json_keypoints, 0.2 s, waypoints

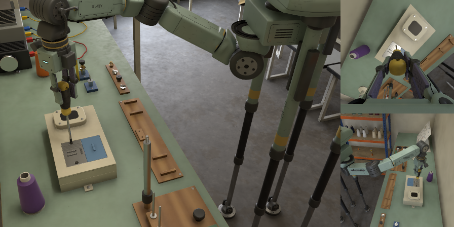R 803 159 1042, 0 0 -100, -64 -77 0, 31. Base. Camera 668 1017 1626, -15 -78 -61, -99 16 4
{"arm": {"points": [803.2, 159.9, 1162.3, 819.5, 179.2, 1042.2, 787.1, 139.8, 1042.3]}, "base": [0.0, 0.0, 0.000]}

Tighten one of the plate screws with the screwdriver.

{"arm": {"points": [803.2, 161.8, 1162.2, 821.7, 170.0, 1042.1, 783.4, 153.5, 1042.4]}}
